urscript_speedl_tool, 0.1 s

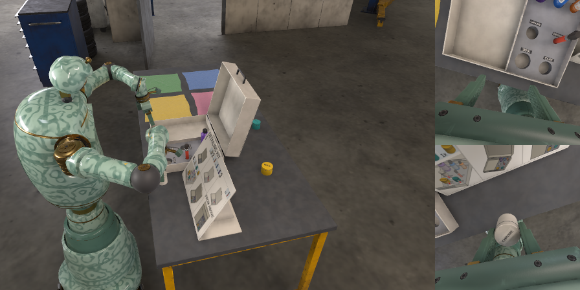R -227 970 1031, -1 100 -1, 14 -1 -99, 41. L -337 946 1437, 17 98 6, 32 0 -95, 79. Base. Camera 1160, 1 61 79, 100 -1 0

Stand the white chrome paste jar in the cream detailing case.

speedl(in_tool([0.000, 0.000, 0.000, 0.00, 0.00, 0.00]), a=5) # right
rq_move(171) # right
speedl(in_tool([0.000, 0.000, 0.000, 0.00, 0.00, 0.00]), a=5) # left
rq_move(71) # left
set_base([0.081, 0.236, -0.12])
